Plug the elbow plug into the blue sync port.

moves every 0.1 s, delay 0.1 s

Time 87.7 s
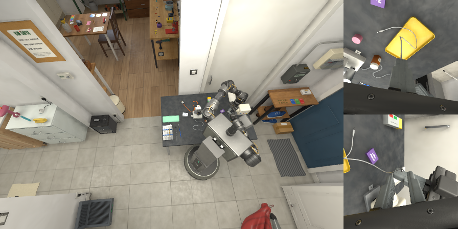C564 R658890438492549587472415545025e697886326 L660900449467593481551500414000e632801472

R507486474505486482500
R510487475507483478500 L501497499500501500500
R515492482508481476500 L501488498500506500500
R517496488508480475500 L502476497500512500500
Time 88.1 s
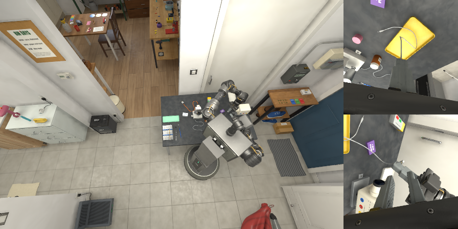C564 R661885429486544589440425528025e709882318 L660898448467592482549500413000e632800472

R518499492508480475500 L504462495499520500500
R518499492508480475500e528478486 L505452493499526500500
R518498491508481475500 L506453491499531500500e515452472
R518498490508481475500 L507459491499534501500e516450465
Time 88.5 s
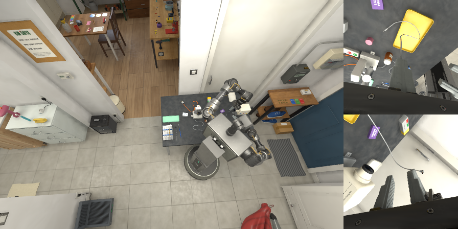C564 R669884425476542588412452499025e720873312 L662881446463593493515499401000e636784464

R517498490509481475500 L508465491499535501500
R517497491510481475500 L508469491499536500500
R515497490510481475500 L508475491499536500500
R515496490510480475500 L509479491499536499500
